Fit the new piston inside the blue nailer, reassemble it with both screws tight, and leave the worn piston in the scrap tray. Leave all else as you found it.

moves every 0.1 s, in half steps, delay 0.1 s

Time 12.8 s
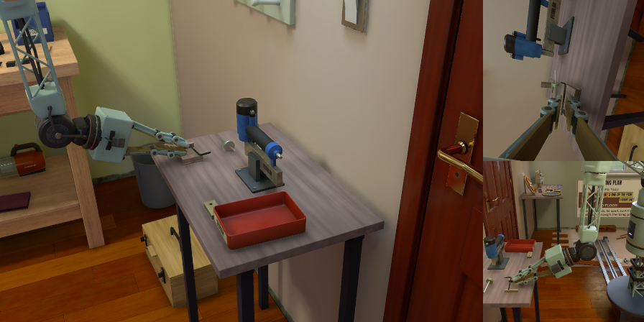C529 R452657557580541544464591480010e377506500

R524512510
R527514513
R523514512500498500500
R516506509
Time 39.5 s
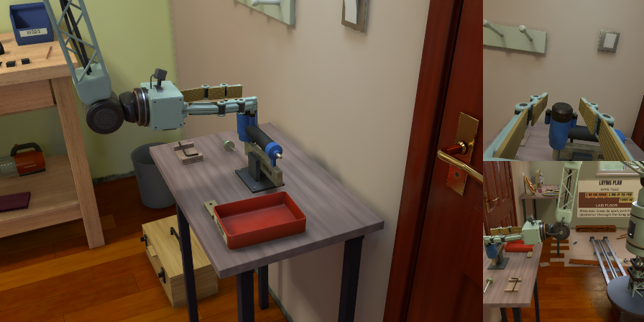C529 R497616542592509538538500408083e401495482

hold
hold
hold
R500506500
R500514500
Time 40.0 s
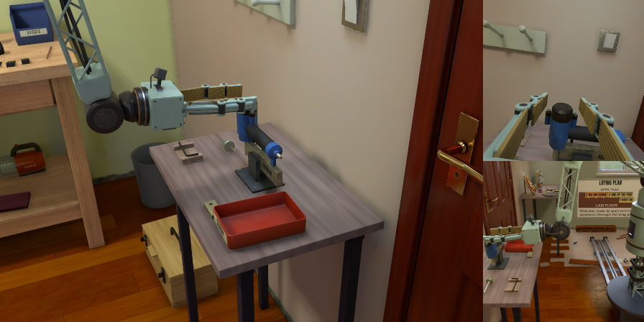C529 R497615542592509538538500408083e401495482

R500518500500498500500
R500516500
R498510506
R500506515
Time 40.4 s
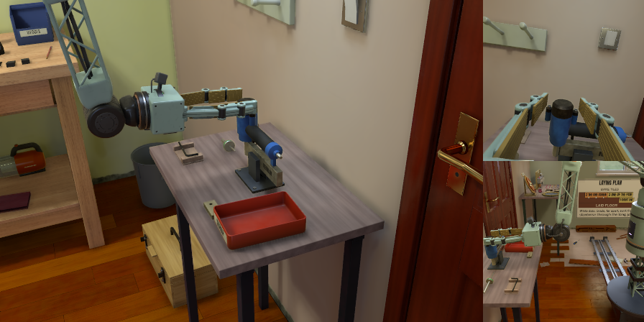C529 R497619542592509539539500408083e402498483

R525502523
R550504530
R549504512
R523500486
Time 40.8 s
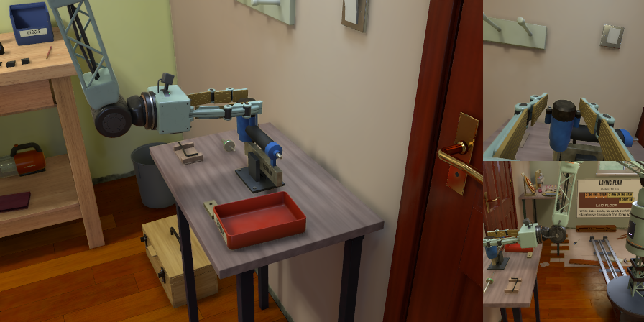C529 R503620546592509538538499407083e405500482

R481496468
R450494470
R453494489
R479498513
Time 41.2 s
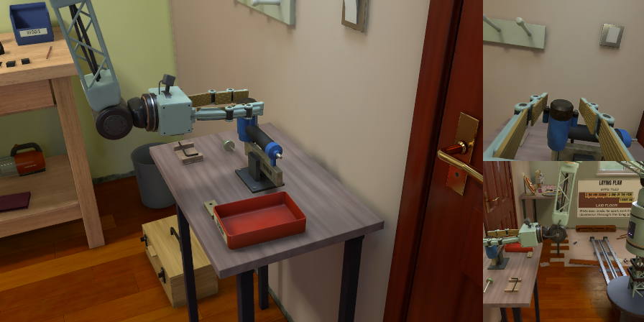C529 R498619542591509539540500408083e403497482

R520504530
R549506529
R549506512
R523502486
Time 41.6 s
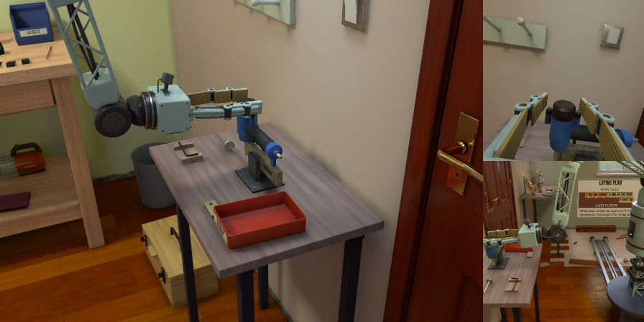C529 R504620546592509538538499408083e405500482

R481494468
R451494471
R451494488
R478500512
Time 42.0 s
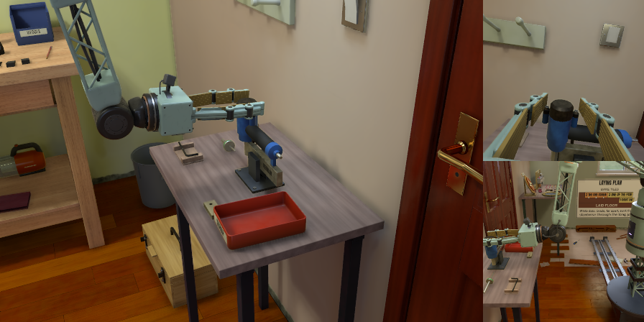C529 R498619542591509539540500408083e403497482

R520504530
R549506529
R547504511
R523502486
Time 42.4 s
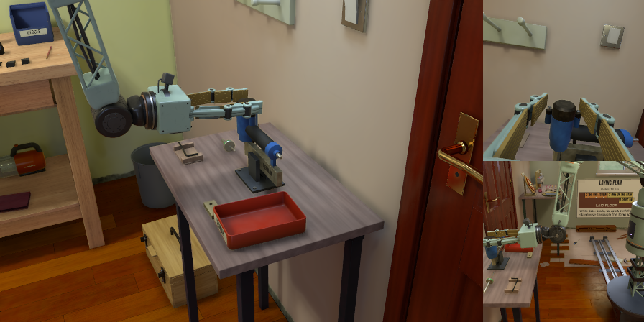C529 R504620546592509538538499407083e405500482

R481494468
R451494471
R452494486
R478498512
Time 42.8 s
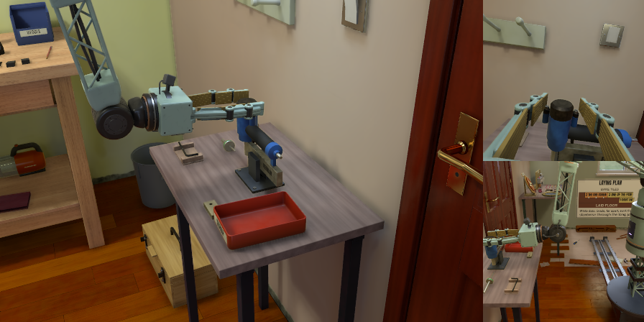C529 R498619542591509539540500408083e403497482

R522506531
R550506532
R547506511
R521500485
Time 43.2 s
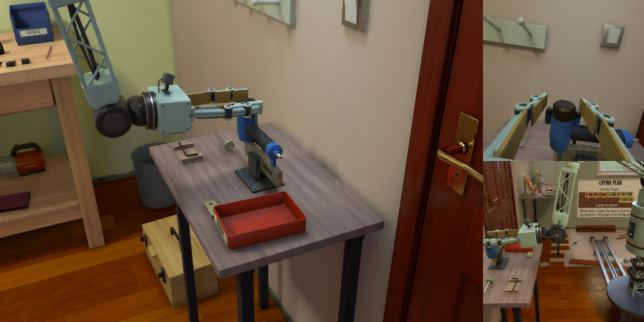C529 R504620546592509538538499408083e405500482

R481494468
R452494469
R454494481
R479500498
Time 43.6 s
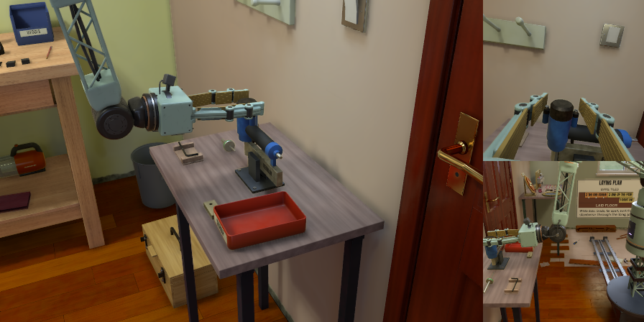C529 R498619542591509539540500408083e403497482

R496502505
hold
R499500502
hold
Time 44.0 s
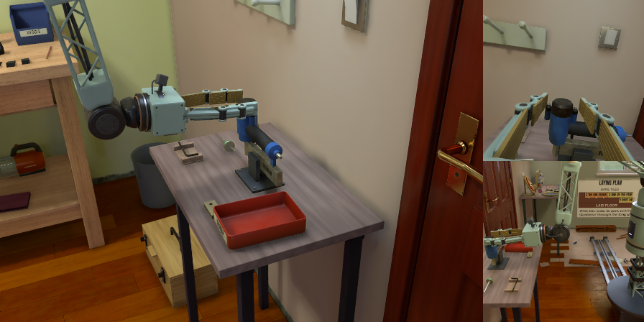C529 R497619542592509539539500408083e403497483

hold
hold
R497500507
R500502515
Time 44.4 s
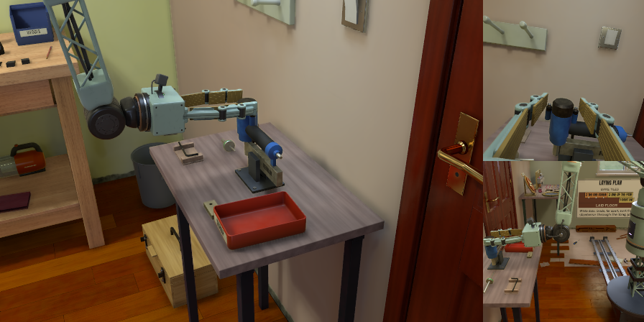C529 R497619543592509539539500408083e402498483

R525504523
R551506528
R549504512
R523500486
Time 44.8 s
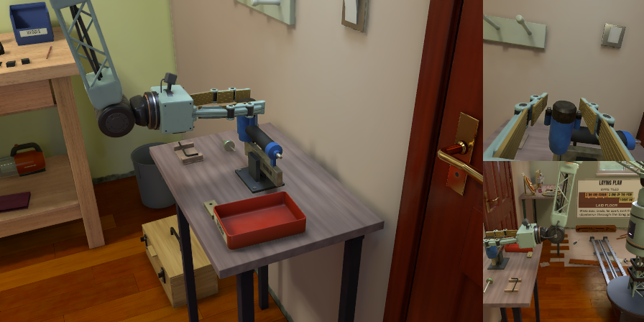C529 R504620546592509538538499408083e405501482

R481494468
R451494471
R453496489
R478500512
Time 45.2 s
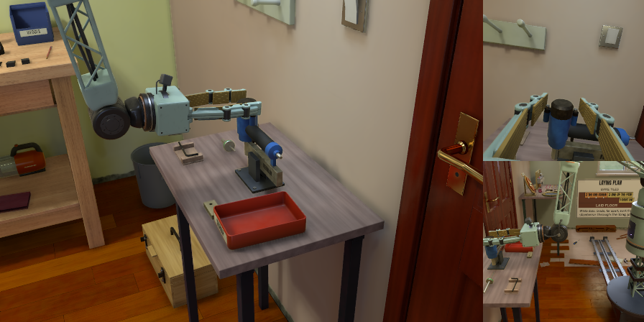C529 R497619542592509539539500408083e403497482

R520504530
R550506530
R549504512
R523500486
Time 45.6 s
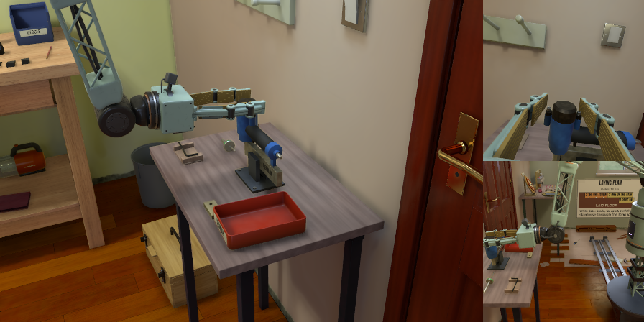C529 R505620546592509538538499407083e405501482

R479494467
R450496470
R451496488
R479500513
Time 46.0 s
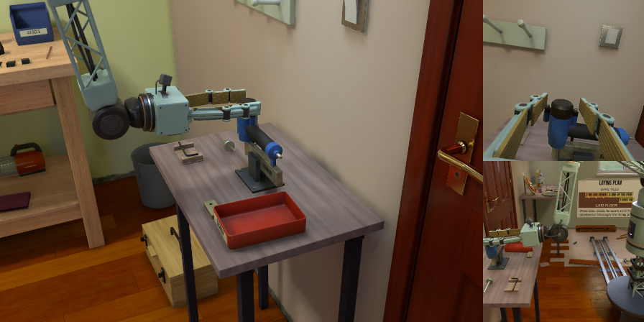C529 R497619542591509539540500408083e403497482

R520504530
R550506530
R549506512
R521500485
